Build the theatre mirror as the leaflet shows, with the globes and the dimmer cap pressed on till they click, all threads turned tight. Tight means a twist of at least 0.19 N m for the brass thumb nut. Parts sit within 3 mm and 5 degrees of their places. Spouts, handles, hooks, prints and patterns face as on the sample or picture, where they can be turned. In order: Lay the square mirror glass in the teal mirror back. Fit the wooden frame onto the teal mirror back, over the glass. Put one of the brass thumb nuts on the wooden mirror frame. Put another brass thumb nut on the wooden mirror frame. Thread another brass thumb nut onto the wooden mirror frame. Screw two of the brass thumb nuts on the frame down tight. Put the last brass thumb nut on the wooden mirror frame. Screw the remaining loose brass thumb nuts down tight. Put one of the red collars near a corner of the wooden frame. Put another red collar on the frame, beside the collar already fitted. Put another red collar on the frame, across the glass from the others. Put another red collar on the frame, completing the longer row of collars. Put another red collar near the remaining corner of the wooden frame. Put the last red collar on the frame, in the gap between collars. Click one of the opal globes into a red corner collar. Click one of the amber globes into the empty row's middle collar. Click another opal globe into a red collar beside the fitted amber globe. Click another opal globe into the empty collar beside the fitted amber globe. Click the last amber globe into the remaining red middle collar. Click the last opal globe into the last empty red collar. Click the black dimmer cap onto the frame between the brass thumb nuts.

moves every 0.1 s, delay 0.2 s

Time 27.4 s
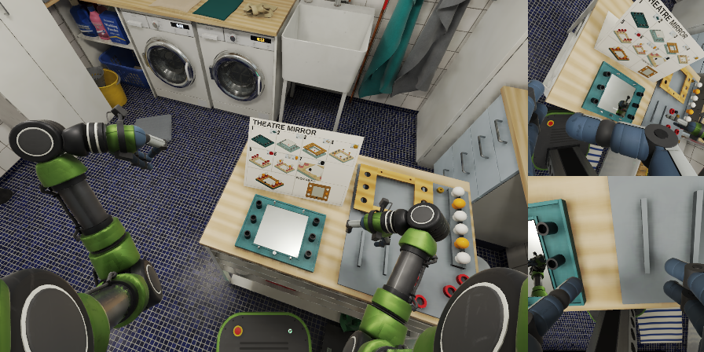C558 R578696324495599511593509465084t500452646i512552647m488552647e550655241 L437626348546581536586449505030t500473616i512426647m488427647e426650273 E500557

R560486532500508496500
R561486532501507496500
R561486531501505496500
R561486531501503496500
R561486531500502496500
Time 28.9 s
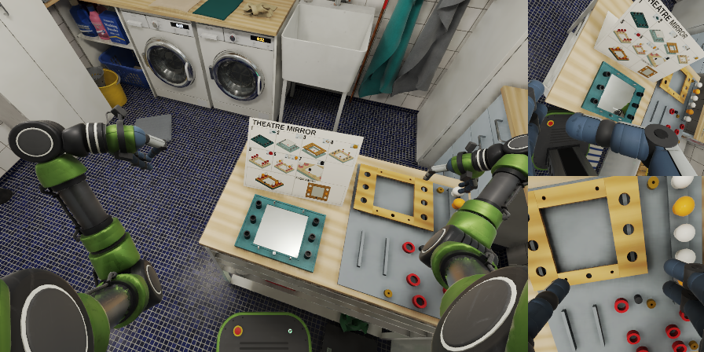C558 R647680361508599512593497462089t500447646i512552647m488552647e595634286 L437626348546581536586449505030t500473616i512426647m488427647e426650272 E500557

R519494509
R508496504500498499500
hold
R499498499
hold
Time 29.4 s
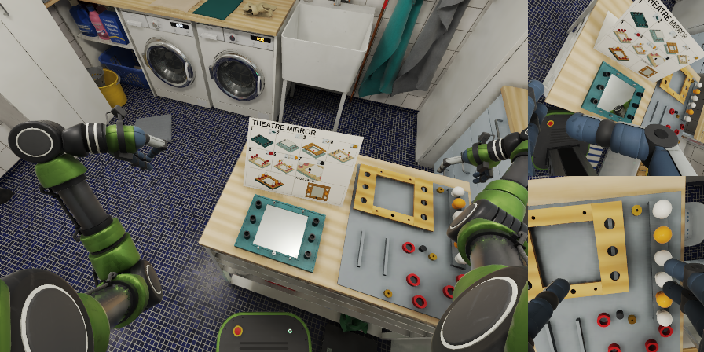C558 R657678367510599513595495468089t500447646i512552647m488552647e606620294 L437626348546581536586449505030t500473616i512426647m488427647e425650272 E500557

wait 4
R498498498
hold
hold
hold
R499499499
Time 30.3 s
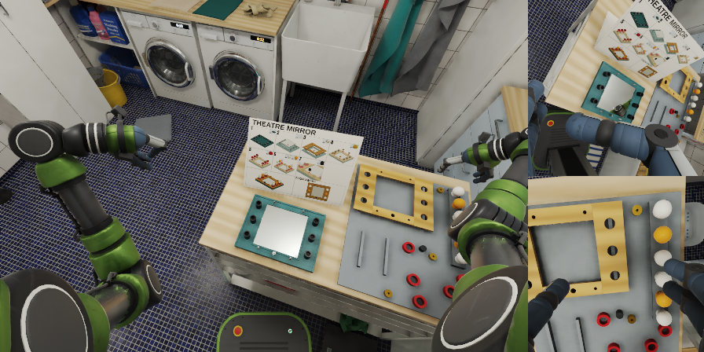C558 R657677367510599513595495468089t500447646i512552647m488552647e605620294 L437626348546581536586449505030t500473616i512426647m488427647e426650272 E500557

R499502499e500502501 L499503499e500503501
R499507499e500508501 L499508499e500508501
R499514499e500515501 L499515498e500516501
R499522499e500522501 L499523498e500523501
R499529499e500527501 L499529499e501528499
R499535499e500528501 L499536499e502531497
R499533499e500529501 L499534499e501530498
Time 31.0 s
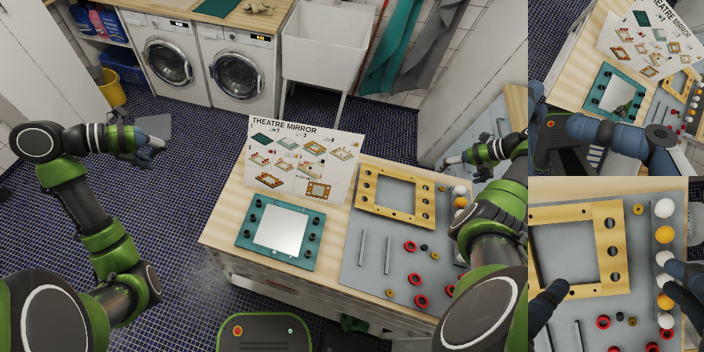C558 R657678367510599513595495468089t500447646i512552647m488552647e606621294 L437626348546581536586449505030t500473616i512426647m488427647e426651272 E500557

R499530499e500529501 L499532499e501530499
R499529499e500529501 L498530499e500529500
R499527499e500529501 L498528499e500529501
R499529499e500529501 L499530498e500529500
R499528499e500529501 L499529498e500529501
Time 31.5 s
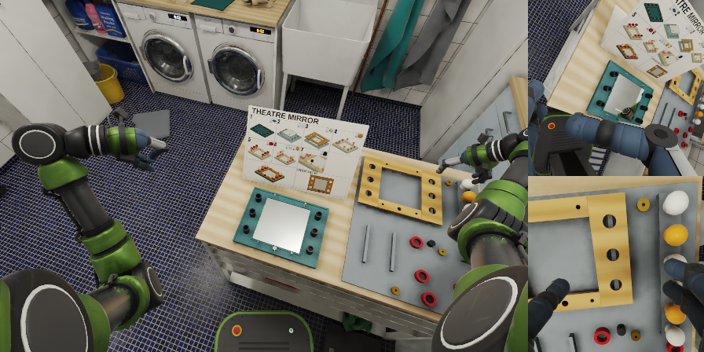C558 R657679367510599513595495468089t500447646i512552647m488552647e605621294 L437627348546581536586449505030t500473616i512426647m488427647e426651271 E500557

R499528499e500529501 L499529499e500529501
R499528499e500529501 L499529499e500529501
R499529499e500529501 L499529499e500529501
R499528499e500529501 L499529499e500529501
R499528499e500529501 L499529499e500529501
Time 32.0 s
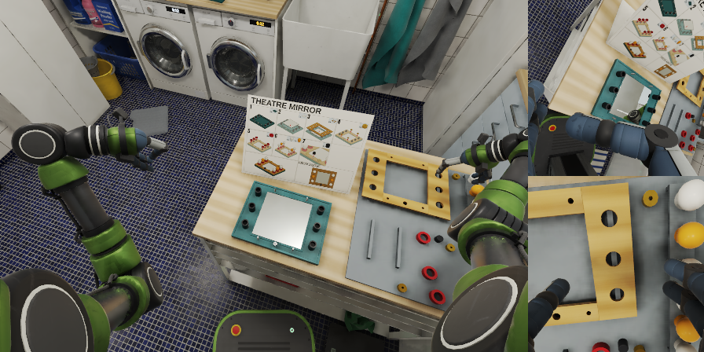C558 R657679367510599513595495468089t500447646i512552647m488552647e606621294 L437627348546581536586449505030t500473616i512426647m488427647e426651271 E500557

R499527499e500529501 L499528499e500529501
R499525499e500529501 L499525499e499528503
R499519499e500527500 L499520498e498525505
R499512499 L499513498
hold
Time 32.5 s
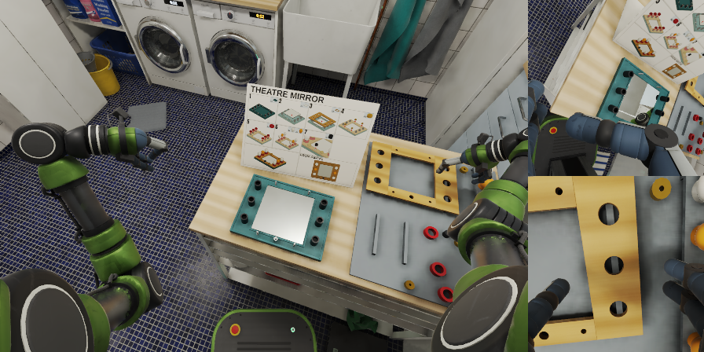C558 R657679367510599513595495468089t500447646i512552647m488552647e606621294 L437627348546581536586449505030t500473616i512426647m488427647e426651272 E500557

L499502499
hold
hold
R499506500
R498513501500500499500
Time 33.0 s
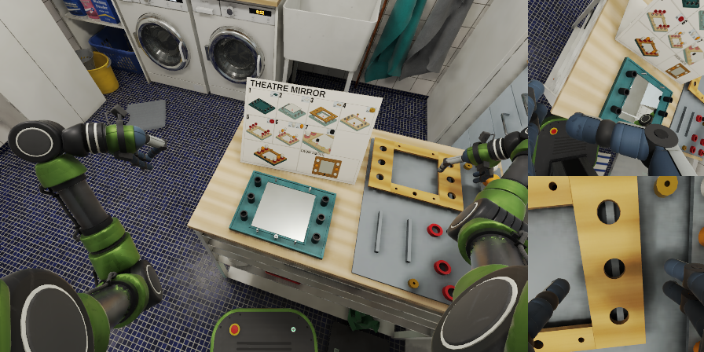C558 R657678367510599513595495468089t500447646i512552647m488552647e606620294 L437626348546581536586449505030t500473616i512426647m488427647e426650272 E500557

R498522501
R498526501
R498525500
R498520499
R499513499
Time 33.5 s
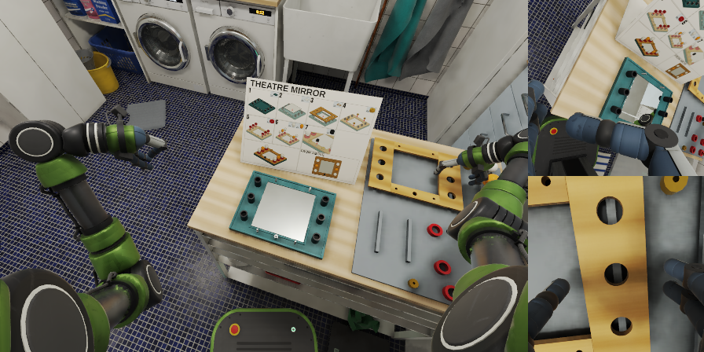C558 R657684368510599513595494468089t500447646i512552647m488552647e606619295 L437626348546581536586449505030t500473616i512426647m488427647e426650272 E500557

R499506498
hold
hold
hold
Rt500504500i500496500m500496500
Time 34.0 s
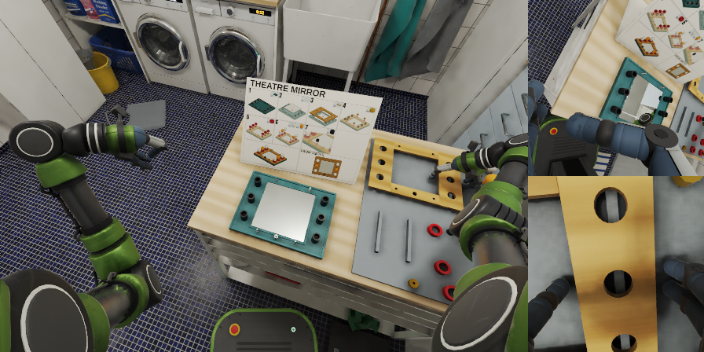C558 R657689368511599513595494468089t500447646i512552647m488552647e606618295 L437626348546581536586449505030t500473616i512426647m488427647e426650272 E500557

Rt500511500i500488500m500488500
Rt500511500i500488500m500488500
Rt500506500i500495500m500495500
Rt500510499i500492500m500492500
Rt500526495i500481498m500481498
Rt500540487i500469493m500469493
Ri500469493m500469493
R499497499t500537489i500468493m500468493
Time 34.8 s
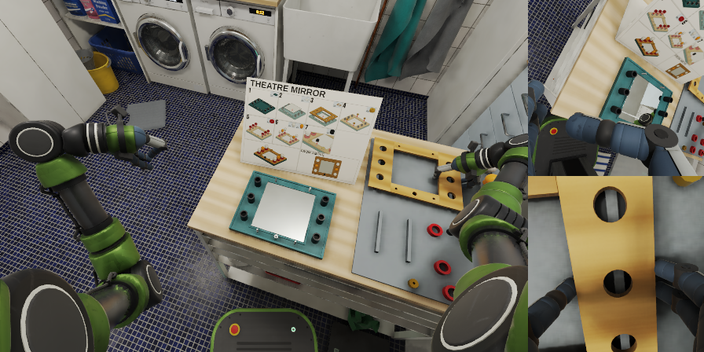C558 R657689368511599513595494468066t500459645i512542647m488542647e606618295 L437626348546581536586449505030t500473616i512426647m488427647e426650272 E500557

R499490499t500532492i500471494m500471494
R498481497501500501500t500529493i500473495m500473495
R494473488503502501500t500527494i500475495m500475495
R489469475505504501500t500526495i500476496m500476496
R481472458506507500500t500525495i500477496m500477496
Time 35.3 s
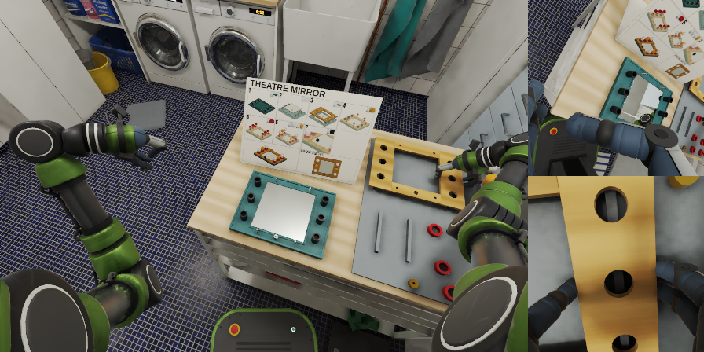C558 R657685367511598514594494467066t500459645i512542647m488542647e605621294 L437626348546581536586449505030t500473616i512426647m488427647e425650272 E500557

R475477444507509499500m500478496
R470483435508511498500i500478497m500479497
R468486432508512497500t500524496i500479497
R466489432508512497500
R464490433507511497500
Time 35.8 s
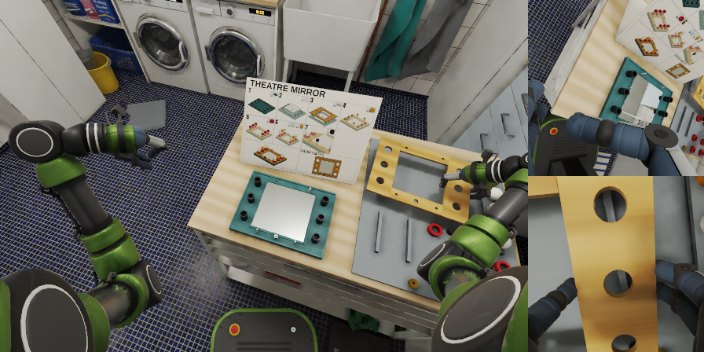C558 R648677347515596521590496456066t500458645i512541646m488541646e590642274 L437626348546581536586449505030t500473616i512426647m488427647e426650272 E500557

R461492437506510498500
R457493442505508498500
R452495450505507498500
R447497457504506498500
R443498465
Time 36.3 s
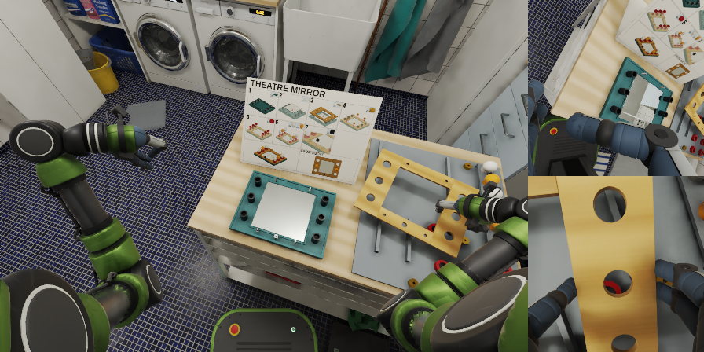C558 R633674323523594527583496444066t500458645i512541646m488541646e568654254 L437626348546581536586449505030t500473616i512426647m488427647e426650273 E500557

R441500473
R440501481
R439502488500499502500
R440503494499498502500
R440504499498496503500
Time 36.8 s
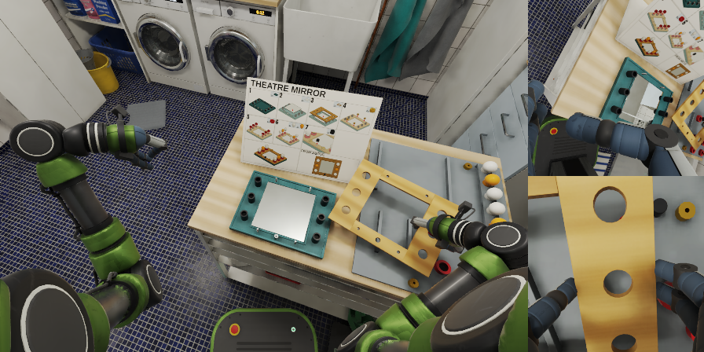C558 R610675313525593527581495441066t500458645i512541646m488541646e546655240 L437626348546581536586449505030t500473616i512426647m488427647e426650273 E500557

R441504504497494503500
R442505508496493504500
R443505511496491504500
R444505514495490505500
R445505517494489505500
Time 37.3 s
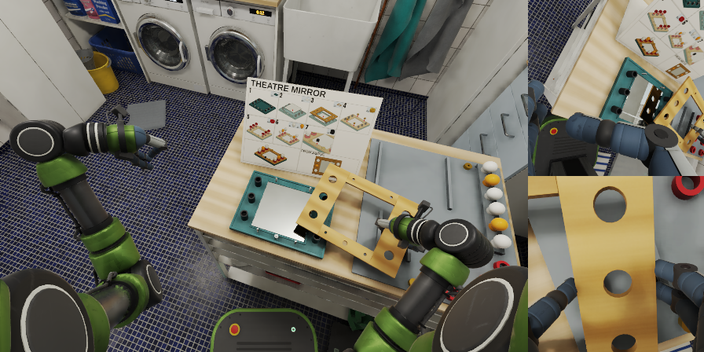C558 R587677315521595524585495448066t500458645i512541646m488541646e540653229 L437626348546581536586449505030t500473616i512426647m488427647e426650273 E500557

R446505519493489505500
R448506520493489505500
R451505519493489505500
R460504516495491504500
R470502512496493504500
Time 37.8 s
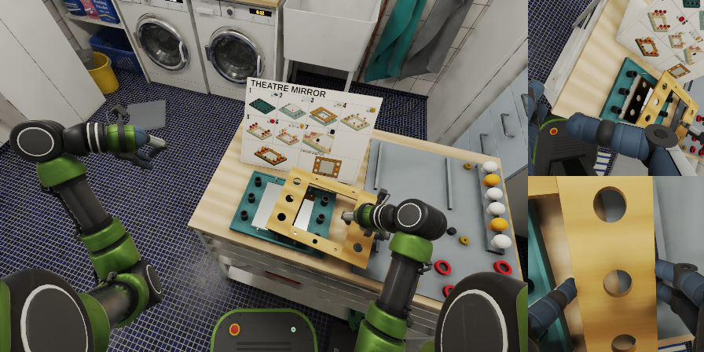C558 R565679322513598517592495461066t500458645i512541646m488541646e547654230 L437626348546581536586449505030t500473616i512426647m488427647e426650273 E500557

R482501507498495503500
hold
hold
hold
hold
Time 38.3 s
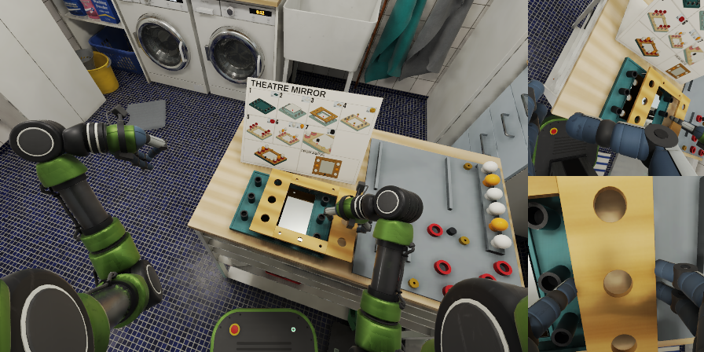C558 R557680325510599514595495468066t500458645i512541646m488541646e550655233 L437626348546581536586449505030t500473616i512426647m488427647e426650273 E500557

hold
hold
R501499499
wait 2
R493500502
R484500505
R474500508
R469500510
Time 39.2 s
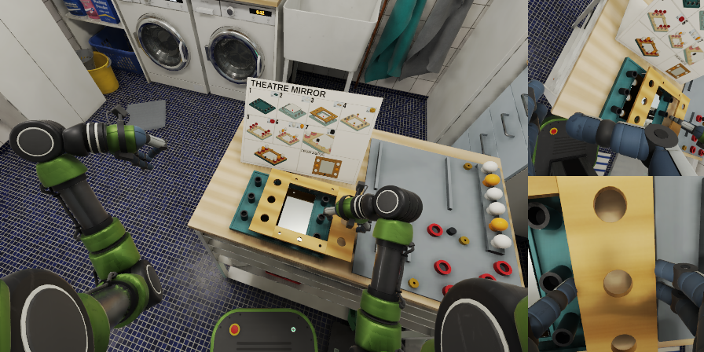C558 R556680326509599514595496468066t500458645i512541646m488541646e550655234 L437626348546581536586449505030t500473616i512426647m488427647e426650273 E500557

R466500511501500502500
R467501511
R474503508
R483506505
R492506502
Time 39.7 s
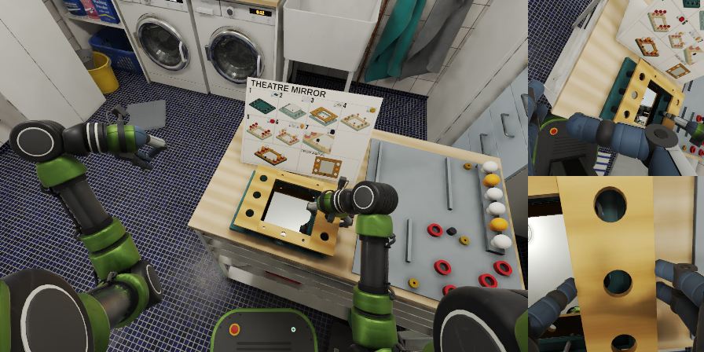C558 R543681331509599514595496468066t500458645i512541646m488541646e552655236 L437626348546581536586449505030t500473616i512426647m488427647e426650273 E500557

R497505501500501501500
R499503499
hold
R500500498
R501500498
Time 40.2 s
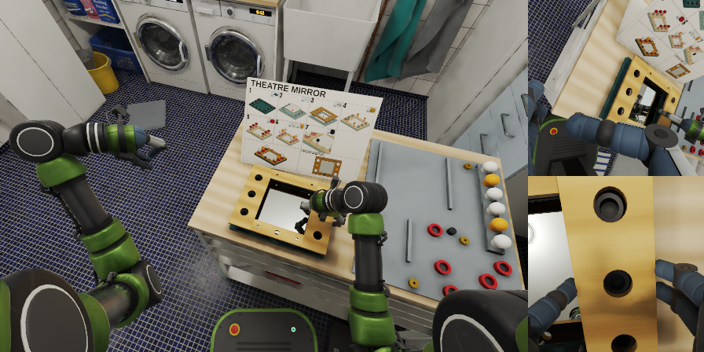C558 R541683331509599514594496467066t500458645i512541646m488541646e552655236 L437626348546581536586449505030t500473616i512426647m488427647e426650273 E500557

hold
R501500499
R501502499
R501504499
R501504499
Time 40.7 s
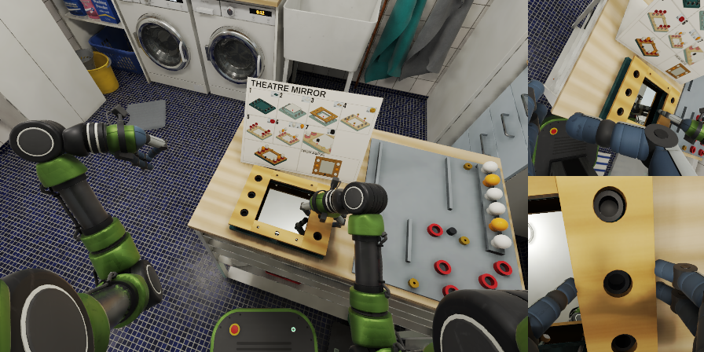C558 R541684331509599514594496467066t500458645i512541646m488541646e552655235 L437626348546581536586449505030t500473616i512426647m488427647e426650273 E500557

hold
hold
hold
R500499499
hold
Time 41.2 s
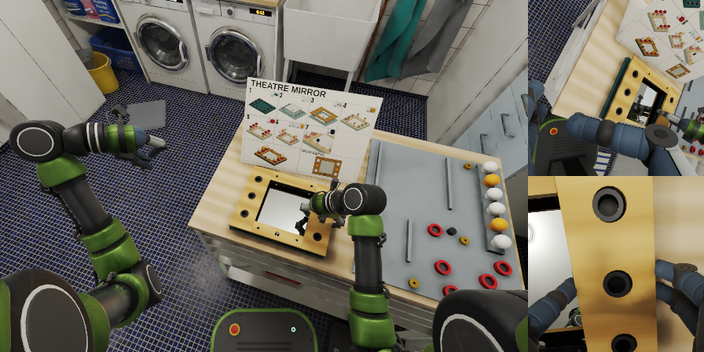C558 R541685331509599514594496467066t500458645i512541646m488541647e552655235 L437626348546581536586449505030t500473616i512426647m488427647e426650273 E500557

R500500499
R500502500500500500500
R500505500499500498500
R500506500498500498500
R500506499498500498500
R500504499
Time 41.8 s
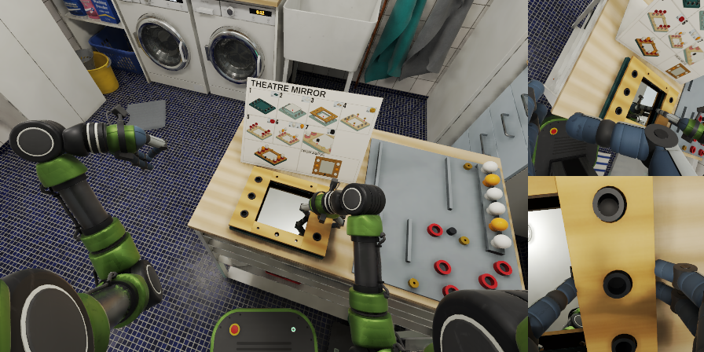C558 R541686331510599513594495467066t500458645i512541646m488541646e552655236 L437626348546581536586449505030t500473616i512426647m488427647e426650273 E500557

hold
hold
hold
R500502499500500499500t500513499i500489499m500489499
Rt500499500i500499500m500499500
Rt500498500i500501500m500501500
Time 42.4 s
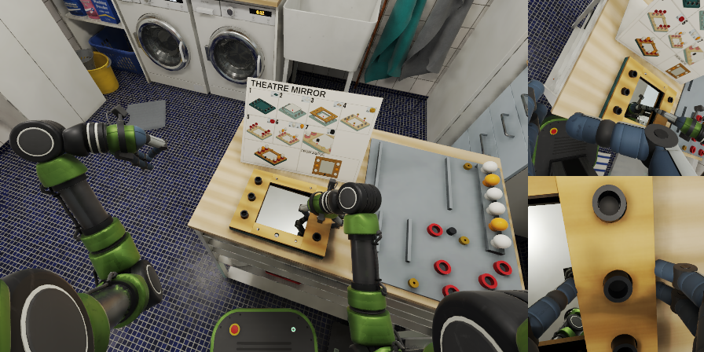C558 R541688332512599512594493467066t500458645i512541646m488541647e552655236 L437626348546581536586449505030t500473616i512426647m488427647e426650273 E500557

Rt500497500i500502500m500503500
Rt500496500i500503500m500503500
Rt500492500i500507500m500507500
Rt500491500
Rt500491501
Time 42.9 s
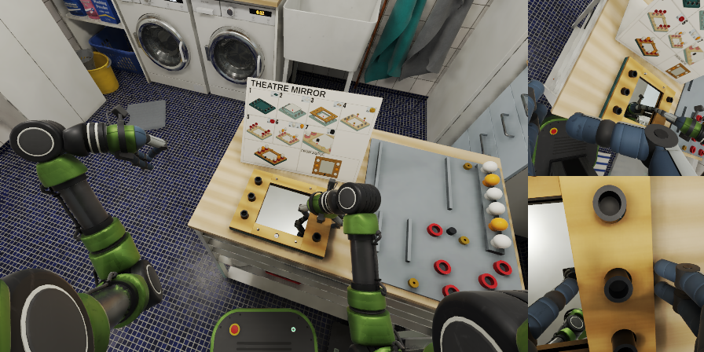C558 R541688332512599512594492467072t500456645i512544647m488545647e552655236 L437626348546581536586449505030t500473616i512426647m488427647e426650273 E500557

Rt500492501
hold
R501496499
R501486498
R500476499t500499500
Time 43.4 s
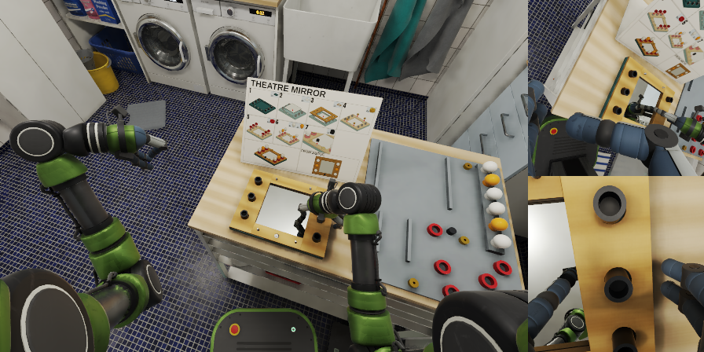C558 R541687332512599512594493467087t500446646i512550647m488550647e552655236 L437626348546581536586449505030t500473616i512426647m488427647e426650273 E500557

R500469499t500503500
R500473499t500504500
hold
R500492499
hold
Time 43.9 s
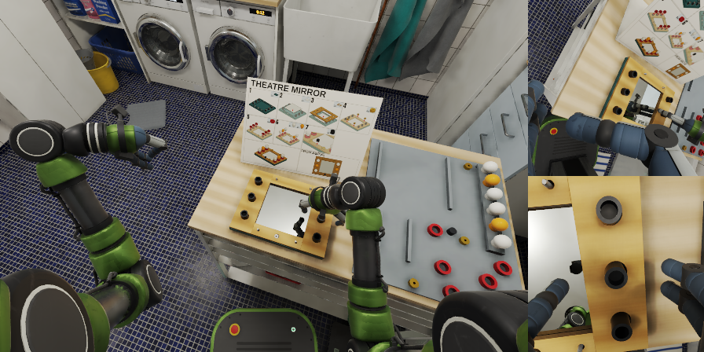C558 R541679331513598512594492467086t500447646i512550647m488550647e552655239 L437626348546581536586449505030t500473616i512426647m488427647e426650273 E500557

hold
hold
R501488499t500503500i500496500m500496500
R504476500500501500500t500511500i500488500m500488500
R515465505500506501500i500488500m500488500
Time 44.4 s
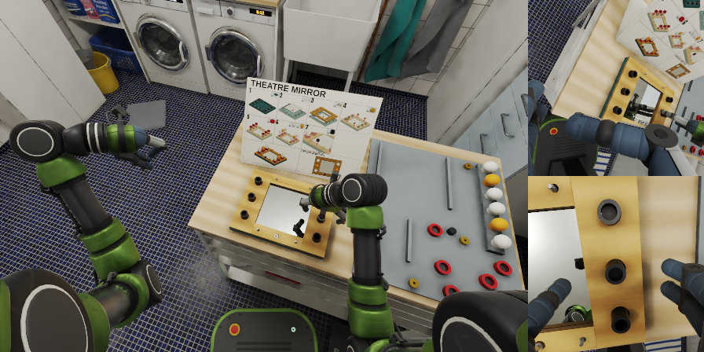C558 R541677331513599512594492467084t500449646i512549647m488550647e552655240 L437626348546581536586449505030t500473616i512426647m488427647e426650273 E500557

R530462511499511501500t500511500i500488500m500488500
R546467517499517501500t500511500i500488500m500488500
R559475521499521501500t500512500i500488500m500488500
R566481523499524501500i500494500m500494500
R569485524499525502500t500511497i500492498m500492498
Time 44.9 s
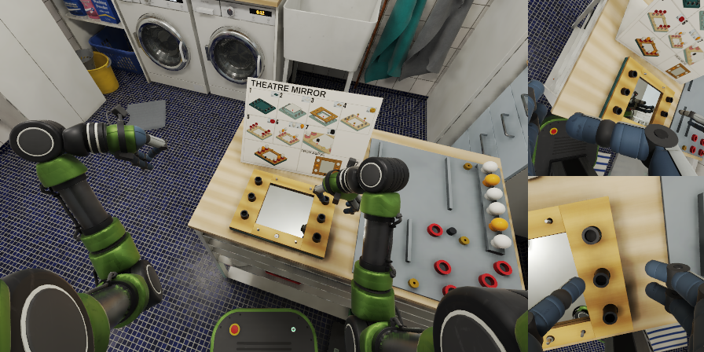C558 R553664336513599509588493453049t500466646i512531647m488531647e553655251 L437626348546581536586448505030t500473616i512426647m488427647e426650273 E500557

R569485525499526502500t500504500i500497500m500497500
R569486525499526501500t500511497i500492498m500492498
R569486525499526501500t500520493i500484496m500484496
R569486525499526501500t500498501i500501501m500500501
R569485525500526501500i500505502m500505502
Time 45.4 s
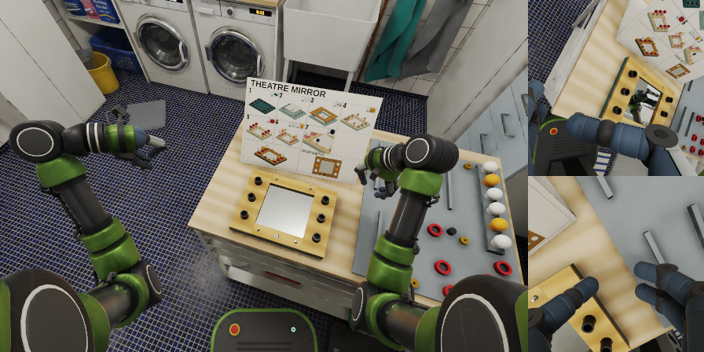C558 R580659346512599503567494426022t500482643i512520645m488521645e560653266 L437626348546581536586449505030t500473616i512426647m488427647e426650272 E500557

R569485525500525501500
R570485525500525501500t500495501
R570485525500525502500
R570485525500526502500
R569485525501526502500
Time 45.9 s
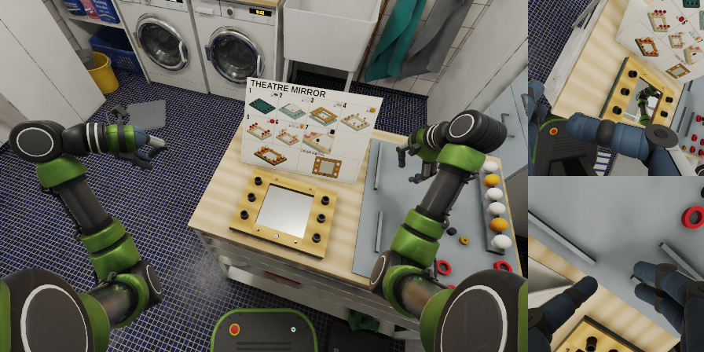C558 R607653356509600498538494408035t500474645i512525647m488525647e573646280 L437626348546581536586449505030t500473616i512426647m488427647e426650272 E500557

R569485524501526501500
R568485524501525501500
R568485524501525501500
R568485525501526501500
R568486525502526501500
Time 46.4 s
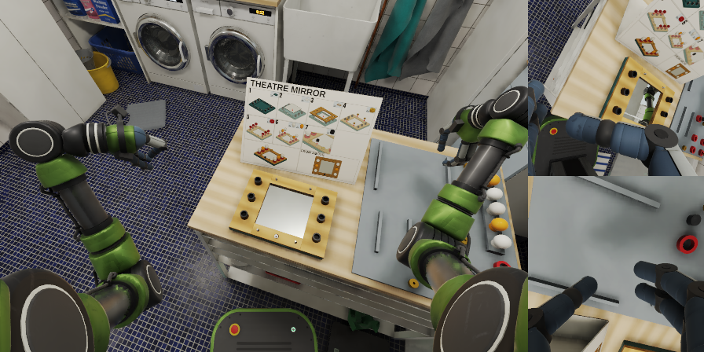C558 R634648367505600495504495400035t500474645i512525647m488525647e588634291 L437626348546581536586449505030t500473616i512426647m488427647e426650272 E500557

R568485525502526501500
R568485525502525501500
R568485525502525501500
R564486523502524500500
R559487521502522500500
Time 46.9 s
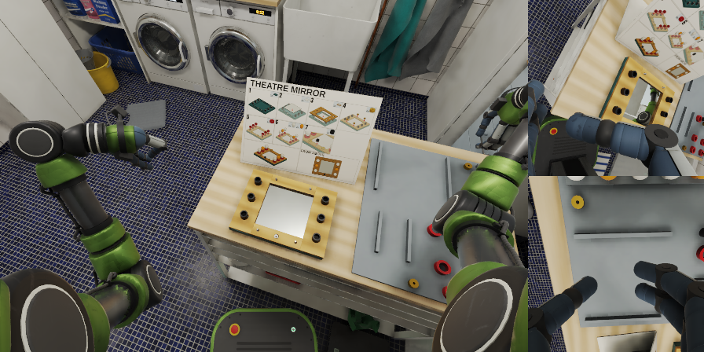C558 R662642377500600496469496405035t500474645i512525647m488525647e603616301 L437626348546581536586449505030t500473616i512426647m488427647e426650272 E500557

R547489517502518500500
R534491513502513500500
R519494507501508499500
hold
hold
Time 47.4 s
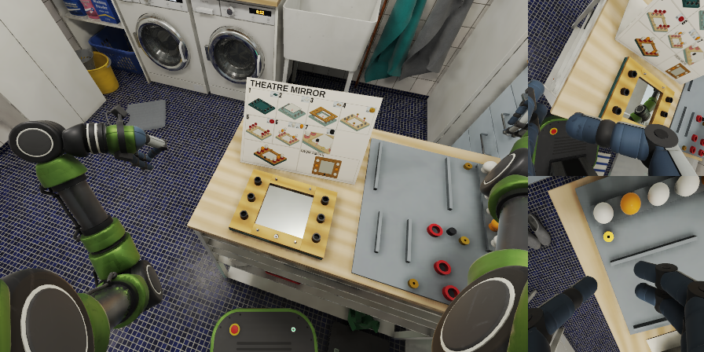C558 R680639384498600497447497415035t500474645i512525647m488525647e613594308 L437626348546581536586449505030t500473616i512426647m488427647e425650272 E500557

hold
hold
hold
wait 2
R497498498
hold
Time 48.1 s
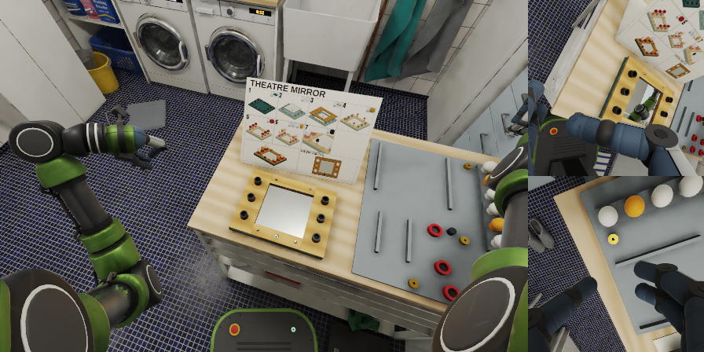C558 R681639384499600498446497416035t500474645i512525647m488525647e613593308 L437626348546581536586449505030t500473616i512426647m488427647e426650272 E500557

hold
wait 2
R498499499 L499501499
R498503499e500503501 L499505499e500505501
R498510499e500510501 L499511499e500512501
R499518498e500518501 L499518498e499520502
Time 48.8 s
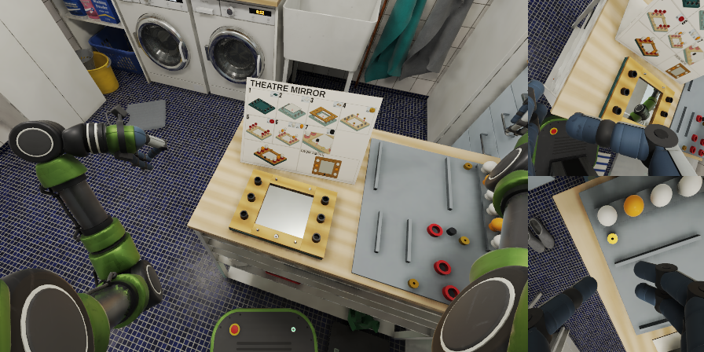C558 R681639384499600498446497416035t500474645i512525647m488525647e613594308 L437626348546581536586449505030t500473616i512426647m488427647e426650272 E500557

R499525499e500524501 L499525499e500525501
R499531499e500527501 L499532499e501529498
R499532499e500528501 L498534499e501530498
R498531498e500529501 L499533499e501530498
R499529498e500528501 L498531499e501529499
